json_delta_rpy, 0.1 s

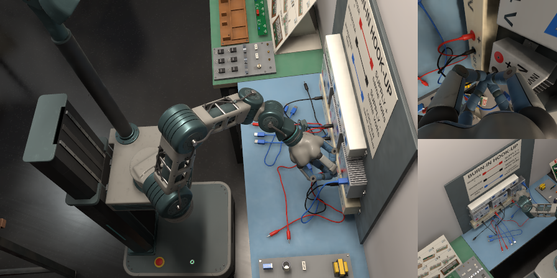R 631 -65 194, 64 -38 -67, 42 -56 71, 8, tips 0 -16 154, 8 0 151, 0 11 152, -11 0 153. Base. Camera 469 -580 1377, -15 48 -87, 99 3 -16

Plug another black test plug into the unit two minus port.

{"arm": {"position": {"x": 1.2, "y": 0.5, "z": -0.2}, "grip": 0.00}}
